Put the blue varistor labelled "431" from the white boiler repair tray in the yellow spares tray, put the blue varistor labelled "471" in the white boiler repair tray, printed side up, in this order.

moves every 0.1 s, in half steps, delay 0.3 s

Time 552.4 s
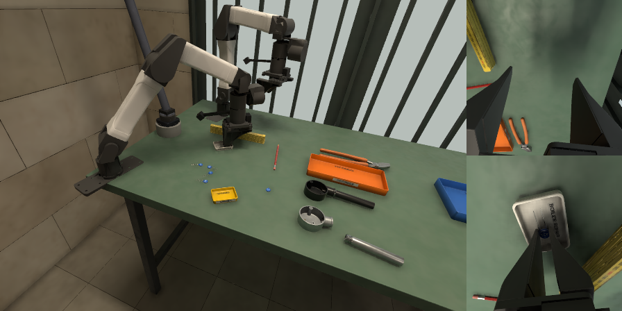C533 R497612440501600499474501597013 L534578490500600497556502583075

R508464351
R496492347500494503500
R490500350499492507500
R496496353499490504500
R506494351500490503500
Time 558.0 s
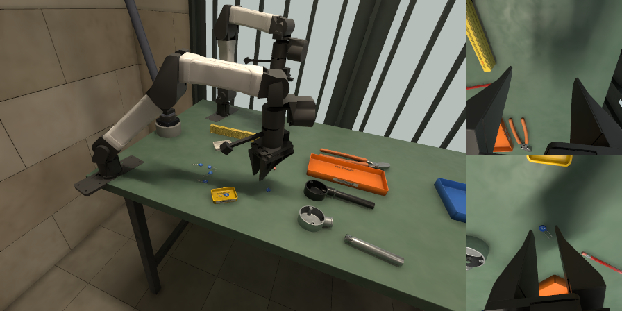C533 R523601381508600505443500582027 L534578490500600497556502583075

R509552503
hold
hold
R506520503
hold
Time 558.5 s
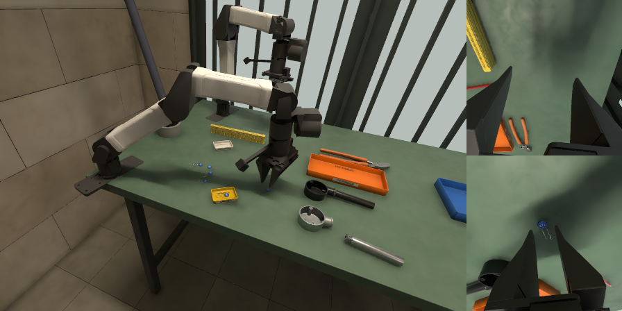C533 R529609382508599511427498569027 L534578490500600497556502583075

hold
R494532511503500508500
R489542520502500513500
R504536518500502506500
R519526513500502497500
R523512511500502492500
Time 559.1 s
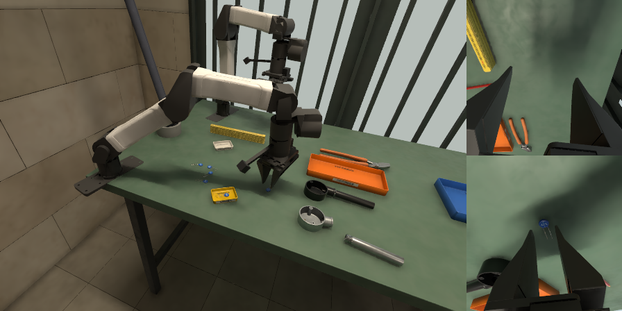C533 R530609382508599511426499568027 L534578490500600497556502583075

R523502505
R516506504
R507510504
R501510504
hold
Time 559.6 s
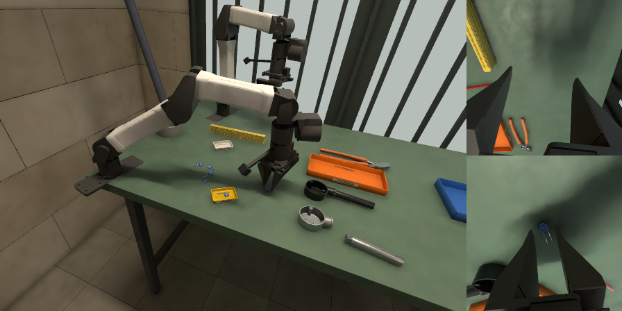C533 R531612383509599511427499568027 L534578490500600497556502583075

hold
R506494506500500494484
hold
hold
R504494504500500497497
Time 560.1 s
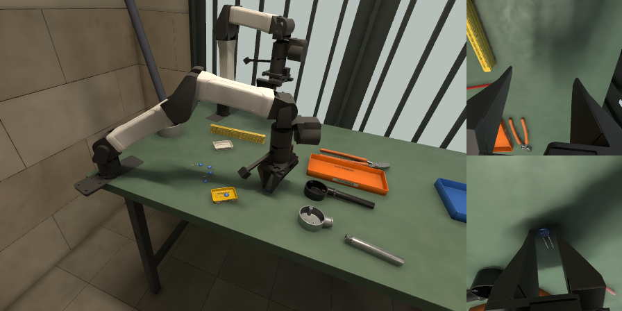C533 R531614383508599511427499568027 L534578490500600497556502583075

hold
R504494504500500497497
R504494504500500497497
R504494504500500497497
R504494504500500497497
R504494504500500497497
R504494504500500497497
R499488507501502501497
R489478509501502507506
R478450520500508506500
R464416537499516499500
R447412566499524496500
R437412595498532490500
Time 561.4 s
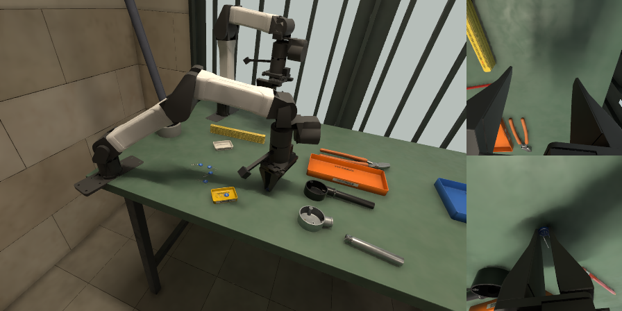C533 R531614383509599511427499568013 L534578490500600497556502583075

R440422618498536482500
R442450628500542480500
R435478629500544486500
R428492625500548489500
R425496625500548492500
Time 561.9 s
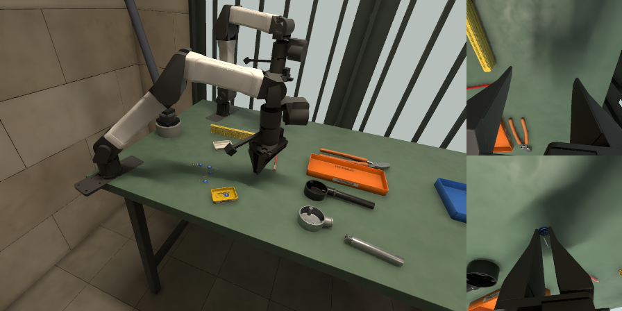C533 R521603394508599509434499575013 L534578490500600497556502583075

R426490627501550490500
R433484628501548487500
R436484625503548486500
R443498612503544489500
R453516588503538489500
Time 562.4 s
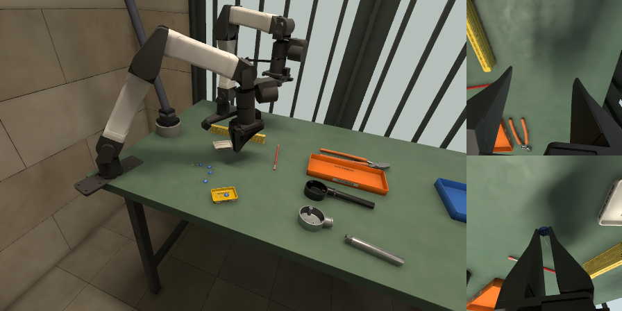C533 R505602418511599506450500587013 L534578490500600497556502583075

R469532560500532494500
R482544530499524499500
R497538511497518500500
hold
R504526499
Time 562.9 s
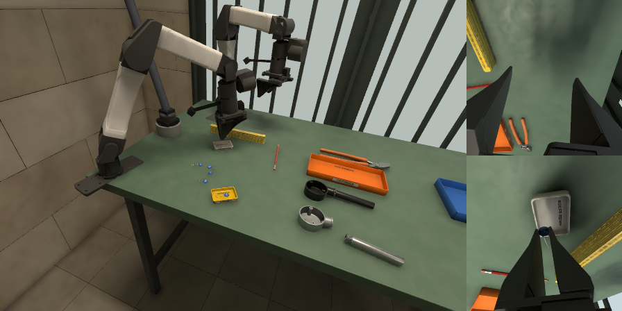C533 R493604438514599504467501594013 L534578490500600497556502583075

hold
hold
R499536496
R501552496497500503500
R500564494496500504500
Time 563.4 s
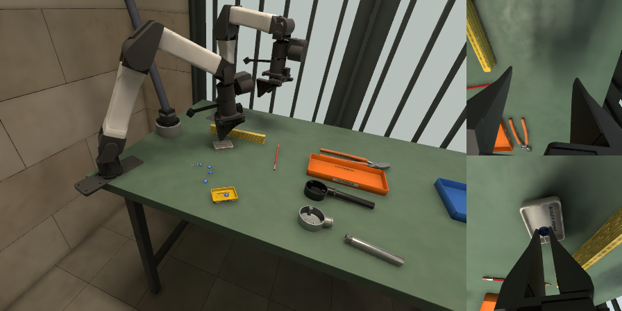C533 R493606440516599504473501596013 L534578490500600497556502583075

R497566494
R497556494
R497544494496500501500
R499532496
hold
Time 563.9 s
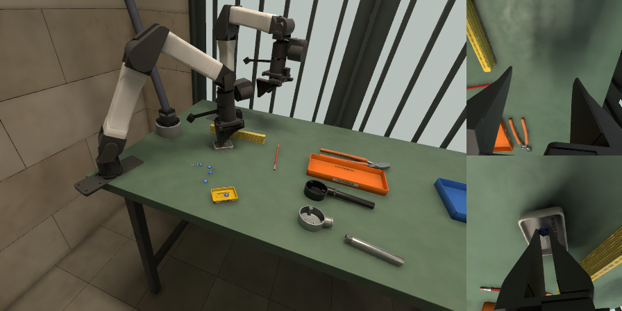C533 R492613440514599503473501596013 L534578490500600497556502583075

hold
R500500500500500500500
hold
hold
hold
R500500500
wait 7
R500500500500500500511
hold
hold
hold
hold
hold
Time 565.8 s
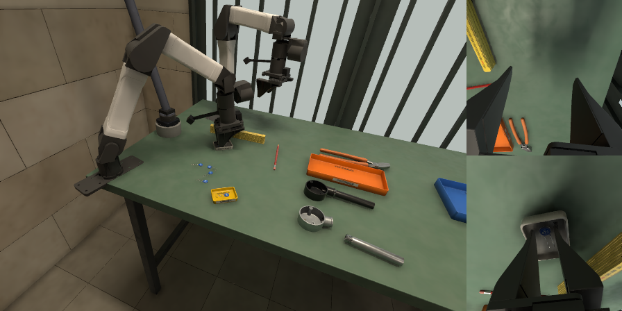C533 R492613440514599503473501596024 L534578490500600497556502583075

R497468494497500500500
R496436487499500499504
R488402480500498500500
R484376476503496497507
R471372461503496497500
R456384445501498501505
R447408434501498504500
R447430437500500506500
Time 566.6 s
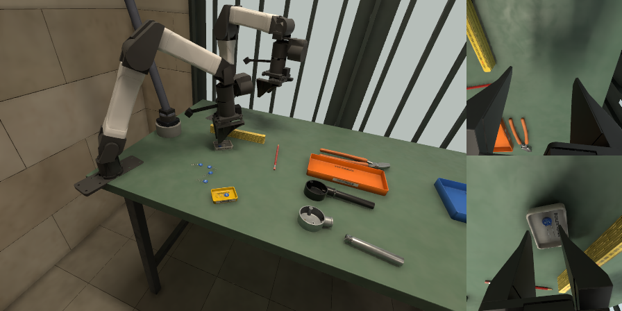C533 R491604438514599502472501596035 L534578490500600497556502583075

R457454452
hold
R476492485
hold
hold
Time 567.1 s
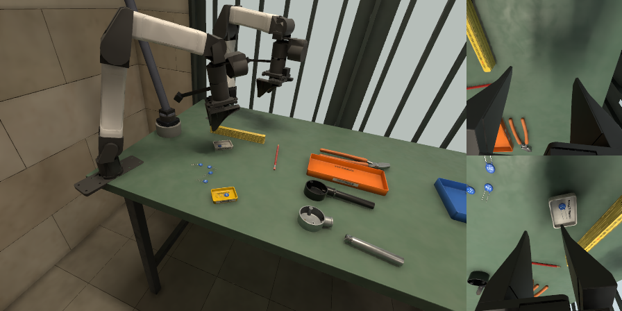C533 R485589429516599503473501596040 L534578490500600497556502583075

hold
hold
hold
hold
hold
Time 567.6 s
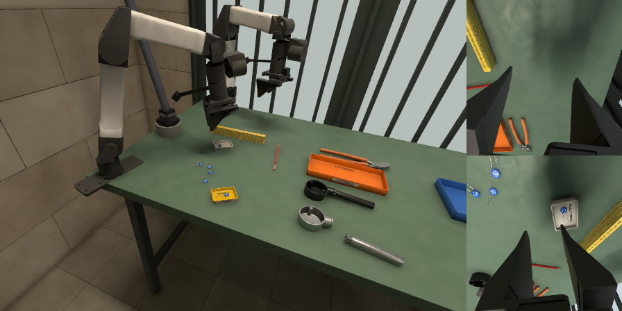C533 R484589429514599503472501596040 L534578490500600497556502583075

hold
hold
hold
hold
hold
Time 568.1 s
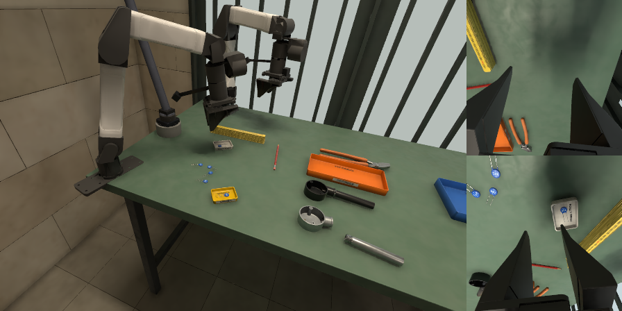C533 R484589429514599503472501596040 L534578490500600497556502583075

done
